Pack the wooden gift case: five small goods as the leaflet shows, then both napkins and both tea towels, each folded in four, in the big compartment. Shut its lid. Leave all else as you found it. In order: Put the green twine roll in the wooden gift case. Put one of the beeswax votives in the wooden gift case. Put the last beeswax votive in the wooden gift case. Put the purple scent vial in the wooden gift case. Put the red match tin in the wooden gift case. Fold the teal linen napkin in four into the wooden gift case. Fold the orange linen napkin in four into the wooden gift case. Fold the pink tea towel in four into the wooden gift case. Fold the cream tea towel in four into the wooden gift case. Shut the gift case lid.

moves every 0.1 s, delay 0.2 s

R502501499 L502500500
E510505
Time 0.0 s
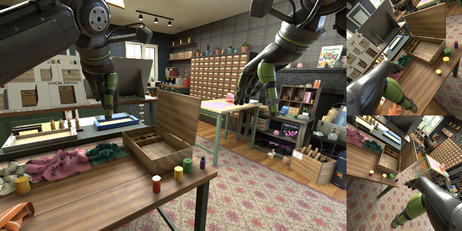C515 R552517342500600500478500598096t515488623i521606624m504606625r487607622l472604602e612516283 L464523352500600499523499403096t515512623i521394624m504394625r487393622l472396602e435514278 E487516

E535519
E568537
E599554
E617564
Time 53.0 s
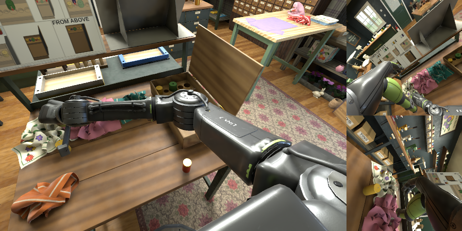C547 R404612342476582551404473497050t515514624i524579625m506579625r490540566l479539559e518575325 L437511345500600499542499409096t515512623i521394624m504394625r487393622l472396602e422502266 E475548

R491531493
R497523496500499500500
R501513498
hold
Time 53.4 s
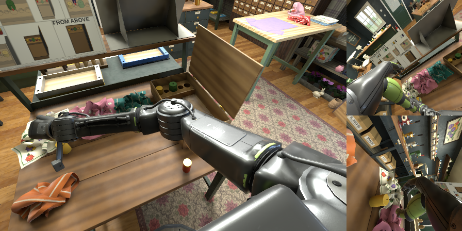C547 R395622336473581552404474490050t515514624i524580625m506579625r490540566l479539559e509578318 L437511345500600499542499409096t515512623i521394624m504394625r487393622l472396602e423502266 E475548

hold
hold
R502504499
R501508498
R501513496
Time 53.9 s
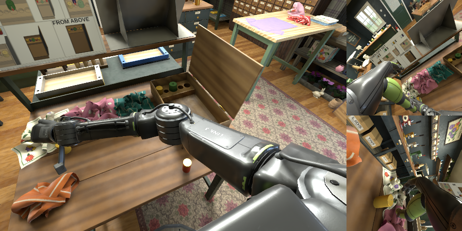C547 R395625335472581552404474489050t515514624i524580625m506579625r490540566l479539559e509579317 L437511345500600499542499409096t515512623i521394624m504394625r487393622l472396602e423502266 E475548

R501516496500501501500
R501518497
R501518498500500500500
R502518498
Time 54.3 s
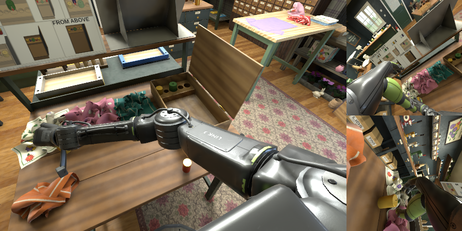C547 R394630335472581552404474490050t515514624i524580625m506579625r490540566l479539559e508582314 L437511345500600499542499409096t515512623i521394624m504394625r487393622l472396602e422502266 E475548

R503517499
R503514499
R503510499
R503505498
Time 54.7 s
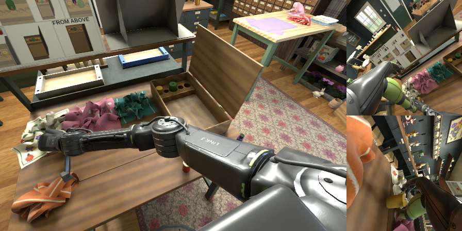C547 R394638334473581552404474490050t515514624i524580625m506579625r490540566l479539559e506586311 L437511345500600499542499409096t515512623i521394624m504394625r487393622l472396602e423502266 E475548

hold
hold
hold
Rt500506500i500495500m500495500
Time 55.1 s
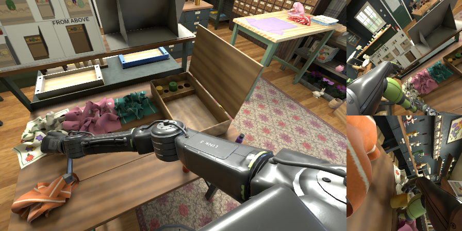C547 R394640334473581552404474490050t515514624i524580625m506579625r490540566l479539559e506587309 L437511345500600499542499409096t515512623i521394624m504394625r487393622l472396602e423502266 E475548

hold
Ri500495500m500495500
Rt500504500i500495500m500495500
Rt500504500i500495500m500495500
Rt500504500i500495500m500495500
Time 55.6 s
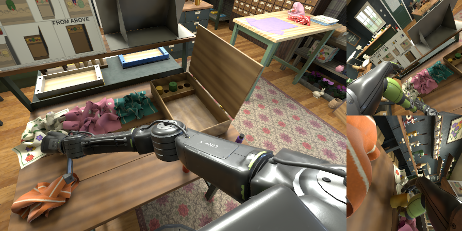C547 R394640334473581552404474490039t515520624i524574625m506574625r490540566l479539559e506587309 L437511345500600499542499409096t515512623i521394624m504394625r487393622l472396602e423502266 E475548

Rt500499500i500495500m500501500
Ri500495500
Rt500502500i500499500m500499500
Rt501509499i499498499m500495499r500500499
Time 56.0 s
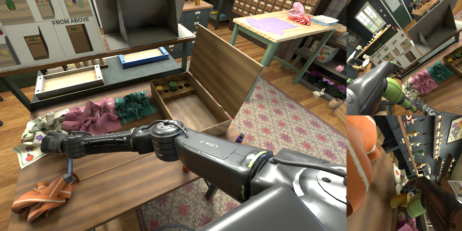C547 R394640334473581552404474490035t515520625i524568626m506573626r490540566l479539559e506587309 L437511345500600499542499409096t515512623i521394624m504394625r487393622l472396602e423502266 E475548

Rt501513498i499496499m500493499r500500497l500500498
Rt501511498i499496499m500495499
Rt501511498i499495499m500495498r500500497l501500497
Rr500500497
Rt501511498m500494498l501501498
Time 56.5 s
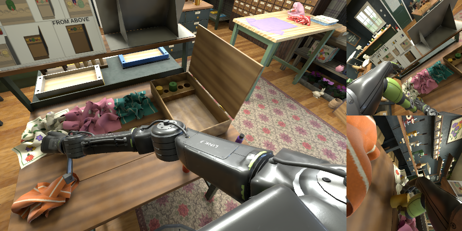C547 R394640334473581552404474490033t515522625i524568625m506571626r491540563l479539557e506587309 L437511345500600499542499409096t515512623i521394624m504394625r487393622l472396602e422502266 E475548

Rr500500497l500500498
Rt501512498l500500498
Rt501512497r499500497l500500498
Rt501513497l500501498
Ri499494498r500501498l500501498
hold
